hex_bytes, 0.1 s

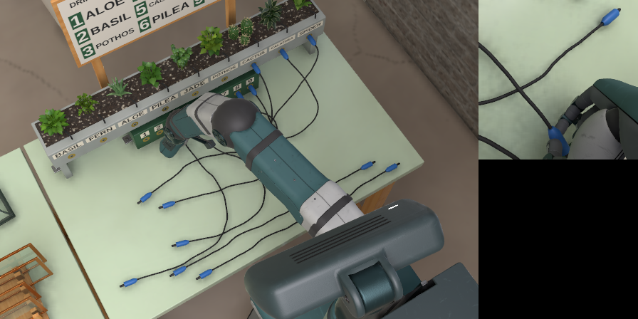R -171 1655 825, 23 74 64, -68 59 -44, 2, tips 18 34 106, 19 56 108, 6 45 63. Base. Camera 1684, -1 91 42, 100 1 0

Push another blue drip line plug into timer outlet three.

7F4802808800800800FFF800800800800800800800800800800800800
